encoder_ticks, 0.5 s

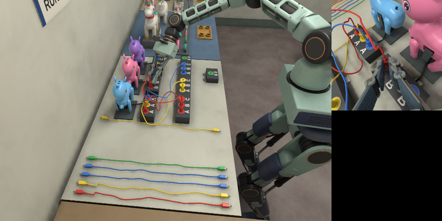R joints 57 78 58 75 -14 49 -90, 645 -73 76, 27 67 -69, 93 -38 0, 11. Torso joints 382. Base. Camera 419 800 749, 13 -70 -70, -98 -19 1
2695,2932,2705,2906,1893,2608,1022,11,382,0,0,2048

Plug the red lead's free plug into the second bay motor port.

2692,2939,2701,2903,1890,2603,1019,0,382,0,0,2048
